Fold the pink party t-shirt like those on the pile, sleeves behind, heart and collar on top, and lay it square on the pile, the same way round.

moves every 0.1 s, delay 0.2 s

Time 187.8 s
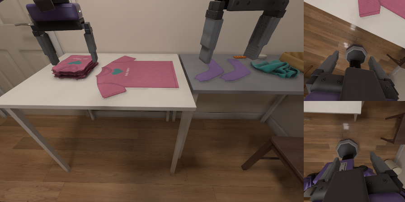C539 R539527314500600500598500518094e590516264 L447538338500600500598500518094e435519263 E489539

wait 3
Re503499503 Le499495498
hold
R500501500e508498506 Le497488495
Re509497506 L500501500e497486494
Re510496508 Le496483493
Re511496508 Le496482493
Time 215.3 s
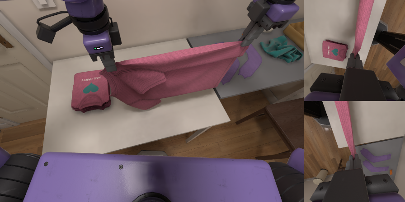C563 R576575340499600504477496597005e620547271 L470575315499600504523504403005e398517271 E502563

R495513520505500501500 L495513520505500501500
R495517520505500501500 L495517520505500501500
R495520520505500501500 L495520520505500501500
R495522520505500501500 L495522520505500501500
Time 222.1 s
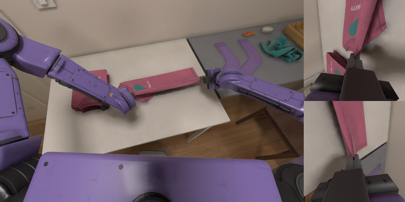C563 R571650359486578560482438576005e627580262 L466650333485578560518562424005e417545306 E502563

R503508491502500500500 L502508491
R502506493 L501507493501500500500
L501504496
hold
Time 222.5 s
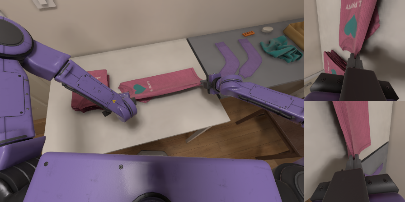C563 R572654355485577562482436575005e629581259 L467653330485577562518564425005e420548308 E502563

hold
hold
hold
R500501498 L500501498
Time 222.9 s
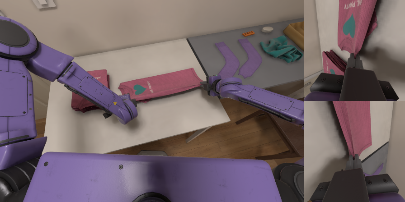C563 R573655354485577562482436575005e629581258 L467655329485577562518564425005e422549308 E502563

R501502497 L500503497501500500500
R501505495 L501505494
R502506493501500500500 L502506493
R502508491 L502508491501500501500
R503509489501500501500 L503509489
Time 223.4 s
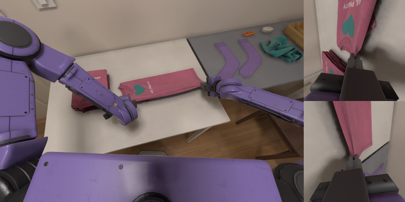C563 R573656353485577562482436574005e629581258 L467656328485576563518564426005e422550309 E502563

R503510488 L503510488
R503510487501500501500 L503509488501500500500
R503509487 L503509487
R503509487502500500500 L503509487502500500500e508512505
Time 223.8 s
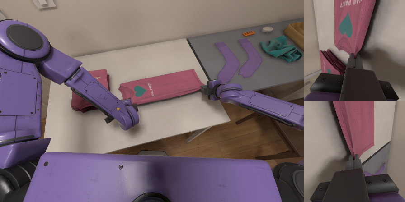C563 R574658350485576563482435574005e630581256 L468658324485576563518565426005e425553310 E502563

R503507489 L503508488e508513504
R503506490 L502507489
R503505491 L502505492
R502504493501500500500 L501504493501500501500
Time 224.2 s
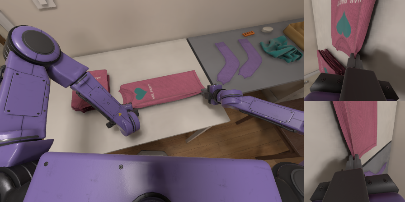C563 R574661346484575564482434573005e630581253 L469661321485575564518566427005e429557311 E502563

hold
hold
hold
hold
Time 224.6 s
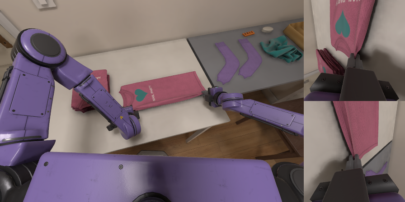C563 R575662344484574565483433572005e631581251 L470663318484574565517567428005e431559312 E502563

R500500500500500500521 L500500500500500500521
hold
hold
hold
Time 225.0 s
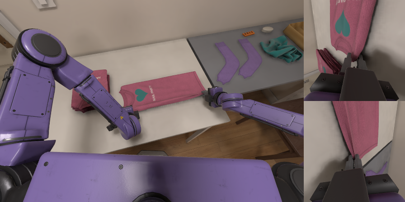C563 R575663343484574565482433572021e631581251 L470663318484574565517567428026e431559312 E502563

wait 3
R500500497 L500500497
R501500494 L501500494
R502499489 L502499489
R504498486 L504499485
R505496481499500500500 L505496481499500499500
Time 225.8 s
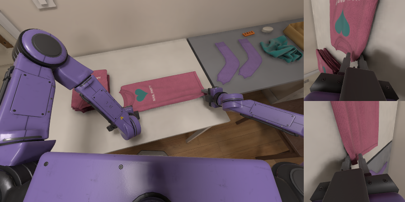C563 R575663343484574565482433572026e631581251 L470663318484574565517567428026e431559312 E502563

R505492478498500500500 L506492478498500499500
R506488479496500499500 L505488479496500499500
R504485484494500498500 L504485484494500499500e490489498
R502484490492500498500 L502484490492500498500
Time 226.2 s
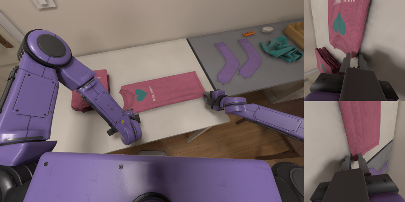C563 R576661337484575564482434573026e632579246 L471662312485575565518566427026e434559312 E502563

R501483495491500498500 L501483495491500498500
R501484497490500498500 L500484497491500498500
R500485497490500498500 L501485498491500498500
R500486497491500498500 L501486497491500497500
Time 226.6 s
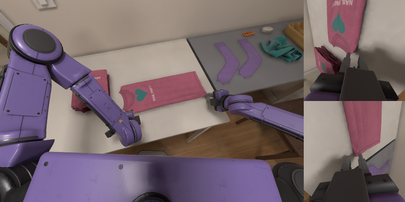C563 R578657333486580559481440577026e633576242 L472657308486580558519560422026e430555311 E502563

R500488498492500498500 L501487498492500498500
R500489498493500498500 L500489498493500498500
R500492499494500498500 L500492499494500498500
R500494499
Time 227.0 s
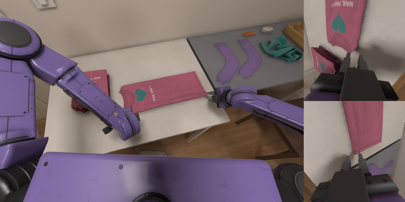C563 R578652332488585550480448583026e633575243 L472652307488586550520552417026e422550309 E502563

L500497500
hold
hold
hold
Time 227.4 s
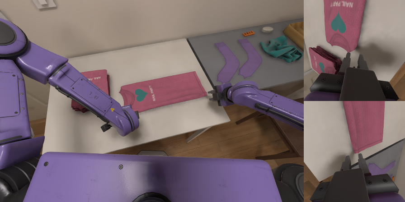C563 R578650332489588546480453586026e633575244 L472650307489588546521547414026e418548307 E502563

R499500500500500500532 L500500500500500500532
R497499501499502501500 L501500504499502501500
R496499501498504501500 L501499509498505501500
R494498501497507502500 L502498514497507502500
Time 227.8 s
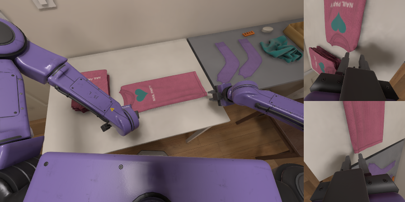C563 R578650332489588546480453586039e633575244 L472650307489588546521547414048e418548307 E502563

R492498501496509502500 L502498516497509502500
R490498501496510502500 L503498518496510502500
R489498501495511502500 L503498520495511503500e487501495
R488499500495511503500 L504498521495511503500
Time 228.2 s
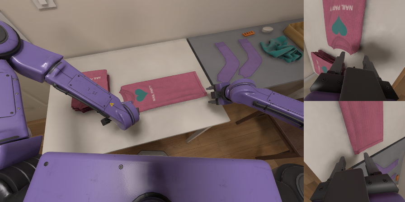C563 R576649332491590544487456589058e633575246 L473649311491589544513545411058e416547306 E502563

R487499500494512503500 L505499523495512503500
R486499500494513503500e495507517 L506499524494513503500
R485498501494514504500 L506499525494514503500
R484499501494515504500 L507498526494515503500
